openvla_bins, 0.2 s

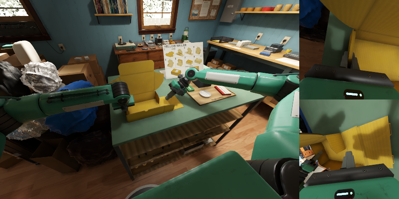R 118 -10 664, -60 63 49, 79 36 50, 0. L -151 55 611, -14 42 90, 95 -21 24, 9. Base. Head -20 41. Camera 487, 0 -75 -66

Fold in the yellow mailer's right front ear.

160 138 116 104 113 110 4 128 128 128 128 128 128 17 128 128 128 128 128
